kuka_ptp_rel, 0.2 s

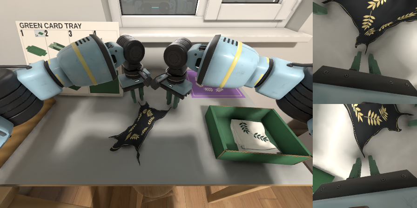R joints 128 17 -89 80 91 -92 -73, 585 -66 802, 0 -1 -100, 70 72 0, 22. L joints 126 16 -85 71 88 -94 -96, 617 79 801, 0 0 -100, -47 88 0, 22. Torso joints 252. Base. Head 0 46. Camera 241 0 1153, 70 0 -72, 0 -100 0

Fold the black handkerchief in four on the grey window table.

R: PTP_REL {A1 -0.41, A2 -0.10, A3 -0.15, A4 -0.27, A5 -0.32, A6 0.25, A7 0.14}
L: PTP_REL {A1 -0.37, A2 0.12, A3 -0.11, A4 0.26, A5 -0.26, A6 0.31, A7 0.12}
